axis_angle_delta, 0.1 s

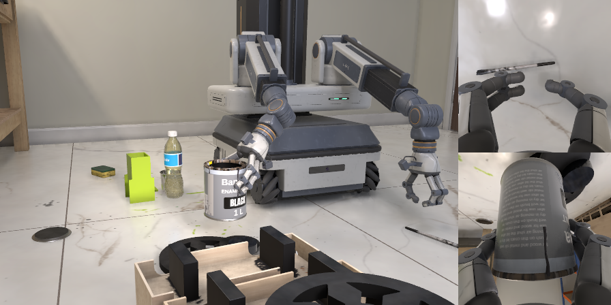R 490 -427 171, 22 -71 -66, 95 30 -1, 101, tips 0 -62 146, 12 56 147, -12 56 147. L 604 101 85, 8 -1 -100, -100 1 -8, 29, tips 0 24 130, 12 -22 131, -12 -22 131. Camera 1467 -764 454, -93 32 -20, 33 94 0

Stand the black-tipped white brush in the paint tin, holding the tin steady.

right position: 2.9 3.6 -0.1; rotation: 0.06 -0.01 1.00 8.0; gripper: 8.6; thumb: 0.0 3.3 0.0; index: 0.0 -2.3 0.0; middle: 0.0 -2.3 0.0
left position: -0.3 -0.1 -0.1; rotation: 0.07 0.04 -1.00 9.5; gripper: 2.9; thumb: 0.0 0.0 0.0; index: 0.0 0.0 0.0; middle: 0.0 0.0 0.0
